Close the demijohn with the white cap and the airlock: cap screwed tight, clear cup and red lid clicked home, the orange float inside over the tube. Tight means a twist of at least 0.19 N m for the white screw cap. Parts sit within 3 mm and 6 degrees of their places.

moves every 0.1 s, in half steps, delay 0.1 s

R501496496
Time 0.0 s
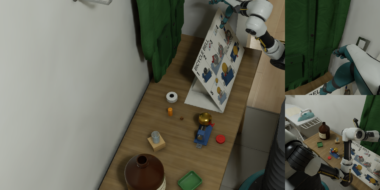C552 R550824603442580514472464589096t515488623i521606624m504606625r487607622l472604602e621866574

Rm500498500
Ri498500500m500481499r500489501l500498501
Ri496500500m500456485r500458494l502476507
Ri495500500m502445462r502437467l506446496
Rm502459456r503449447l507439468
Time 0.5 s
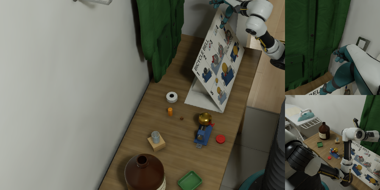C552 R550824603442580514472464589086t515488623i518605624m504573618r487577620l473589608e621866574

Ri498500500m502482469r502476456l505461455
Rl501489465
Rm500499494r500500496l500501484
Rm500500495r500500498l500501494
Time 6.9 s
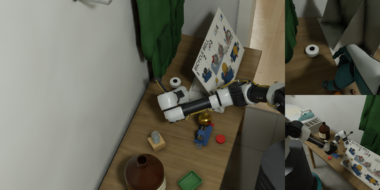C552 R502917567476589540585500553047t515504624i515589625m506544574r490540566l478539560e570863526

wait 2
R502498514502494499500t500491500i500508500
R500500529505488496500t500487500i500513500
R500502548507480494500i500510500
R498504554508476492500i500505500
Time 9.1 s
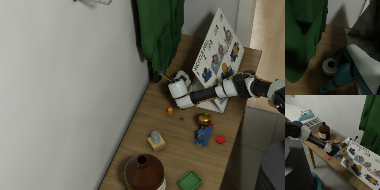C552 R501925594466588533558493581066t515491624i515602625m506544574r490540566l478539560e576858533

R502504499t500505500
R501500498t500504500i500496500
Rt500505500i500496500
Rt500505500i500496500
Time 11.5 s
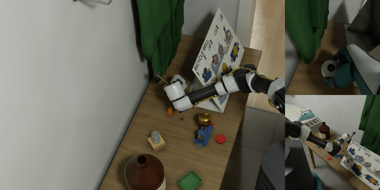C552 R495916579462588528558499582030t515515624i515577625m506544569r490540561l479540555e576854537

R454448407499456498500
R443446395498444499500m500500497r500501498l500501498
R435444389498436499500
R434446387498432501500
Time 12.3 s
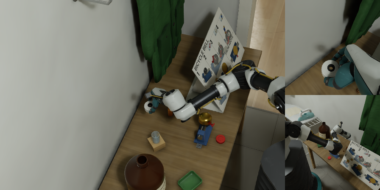C552 R472897539455589495487500599031t515515624i515577625m506545563r490542556l478541551e575851539

R438442384498420501500
R442440385500416500500
R452440393500416500500
R461442401498420501500
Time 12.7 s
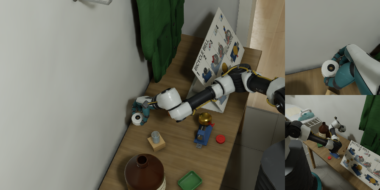C552 R460886515464589472438499578031t515515624i515577625m506545562r490543556l478542551e570852536

R470442411498424501500
R476446418498428501500
R481448422498428501500
R486452425498430501500
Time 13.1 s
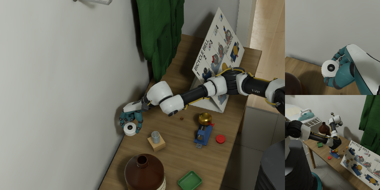C552 R454876497483589458407500536031t515515624i515577625m506545562r490543556l478542551e561851531

R491452428498428501500
R493454429500426500500
R497454428500422500500
R499458426500418500500
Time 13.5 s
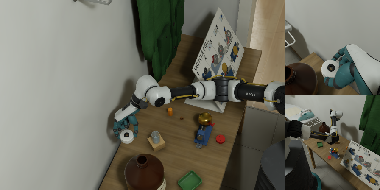C552 R452867482505589455401500488031t515515624i515577625m506545562r490543556l478542551e549851521

R500464425498416501500
R503472427498416501500
R508480438500428500500
R512486451500446500500
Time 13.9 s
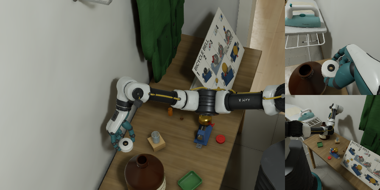C552 R452861469529588464422500437031t515515624i515577625m506545562r490543556l478542551e531844500

R512492474500472500500
R508494492500490500500
hold
hold
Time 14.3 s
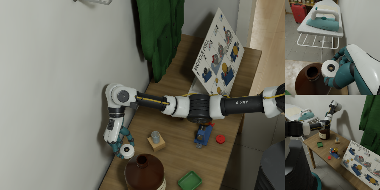C552 R453859462538588472440500420031t515515624i515577625m506545562r490543556l478542551e525837490

hold
hold
hold
R506498498
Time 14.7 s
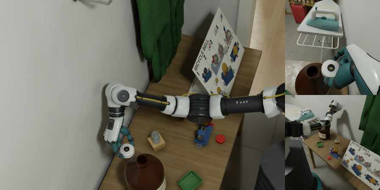C552 R453859463538588472440500420031t515515624i515577625m506545562r490543556l478542551e525837490

R508498498
hold
hold
R528496488
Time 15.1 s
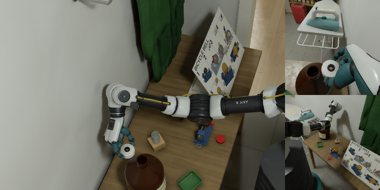C552 R454860462538588472440500420031t515515624i515577625m506545562r490543556l478542551e525837490

R552498478501500502500
R569504473
R565506474501500502500
R547510481
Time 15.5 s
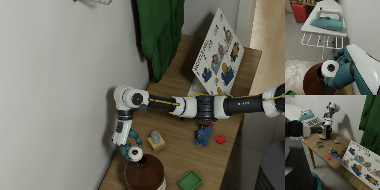C552 R463860459537589472440500420031t515515624i515577625m506545562r490543556l478542551e531846496

R524512489
R507512496
R503512497
R504510499
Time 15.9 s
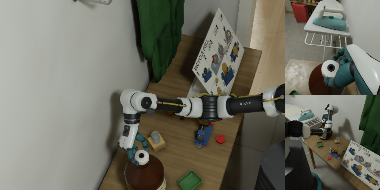C552 R467863457536589472440500420031t515515624i515577625m506545562r490543556l478542551e536851499

R504510499
R502510499
R502514499
R504510499
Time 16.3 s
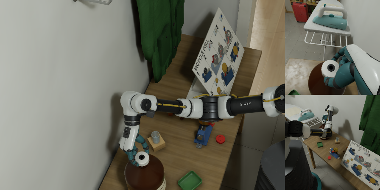C552 R467866457537589472440500420031t515515624i515577625m506545562r490543556l478542551e536852499

hold
hold
R504498501500522500500
R505498503500544500500t502520496i502480496
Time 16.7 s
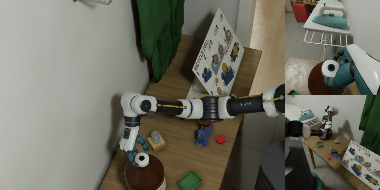C552 R467867457536589472439500421031t514515624i515577625m506545562r490543556l478542551e537853499

R507498504500564500500t502519497i502482497
R507498502500572500500t502517497i502483497
R509498502500576500500i501483497
R508498500500576500500t501515498i501484498
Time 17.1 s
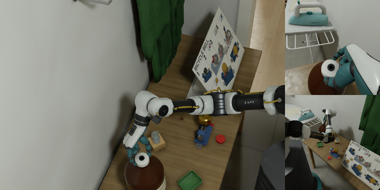C552 R467867457522589460412500453031t515515624i516578625m506545562r490543556l478542551e546858509

R508498500500578500500
R508498498501578502500t501514498i501484498
R508496498501578502500
R508496498500576500500i501485497
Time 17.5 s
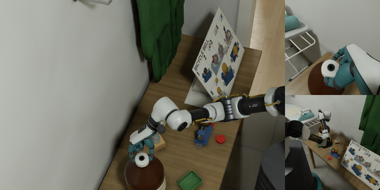C552 R467867457498589454400499503031t515515624i516578626m506545562r490543556l478542551e555867508

R508496498500574500500
R507496496500572500500
R507496496502572499500i501486498
R507496496502574499500
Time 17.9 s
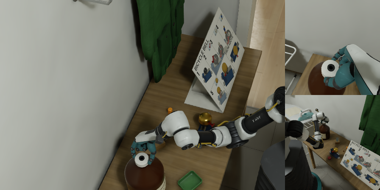C552 R467867457476588460413500550031t515515624i516577625m506545562r490543556l478542551e559877485

R507496496502580499500
R507496494502588499500
R507496494502596499500
R506496492502600499500t501511499i500490499
